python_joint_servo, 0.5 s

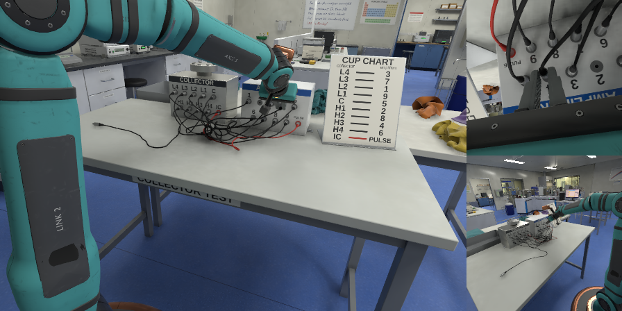R joints 26 0 107 38 30 -49, 760 -266 115, 77 -4 -64, 5 100 0, 12. Camera -182 -386 364, 86 26 -43, 30 -95 3
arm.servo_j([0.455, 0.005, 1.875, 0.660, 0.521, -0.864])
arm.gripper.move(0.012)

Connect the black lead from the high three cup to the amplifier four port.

arm.servo_j([0.448, 0.012, 1.869, 0.656, 0.514, -0.857])
arm.gripper.move(0.000)
